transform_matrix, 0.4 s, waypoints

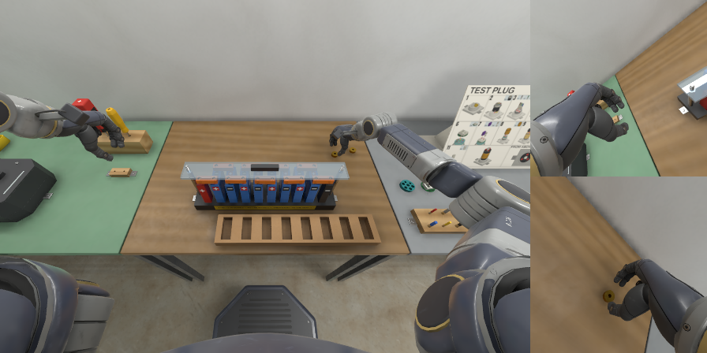R 662 -289 44, 0 -1 -100, 98 20 0, 40, tips 14 19 124, 24 75 126, 7 74 126, -10 41 66, -21 39 60. L 450 382 262, 0 0 -100, -100 0 0, 29, tips 14 -25 124, 24 -69 125, 6 -69 125, -10 -40 66, -21 -39 60. Base. Head 0 54. Camera 106 0 627, 58 0 -81, 0 -100 0
right matrix: -0.203 0.979 0.003 0.662 0.979 0.203 -0.005 -0.289 -0.006 0.002 -1.000 0.044; gripper: 0.040; thumb: 0.014 0.019 0.124; index: 0.024 0.075 0.126; middle: 0.007 0.074 0.126; ring: -0.010 0.041 0.066; little: -0.021 0.039 0.060
left matrix: 0.001 -1.000 -0.003 0.450 -1.000 -0.001 -0.001 0.382 0.001 0.003 -1.000 0.262; gripper: 0.029; thumb: 0.014 -0.025 0.124; index: 0.024 -0.069 0.125; middle: 0.006 -0.069 0.125; ring: -0.010 -0.040 0.066; little: -0.021 -0.039 0.060
base: 0.000 0.000 0.000
head: -0.001 0.949

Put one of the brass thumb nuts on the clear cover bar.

right matrix: -0.205 0.979 0.003 0.662 0.979 0.205 -0.003 -0.287 -0.004 0.002 -1.000 0.019; gripper: 0.023; thumb: 0.015 0.030 0.125; index: 0.024 0.063 0.126; middle: 0.007 0.061 0.126; little: -0.022 0.039 0.059
left thumb: 0.015 -0.024 0.124
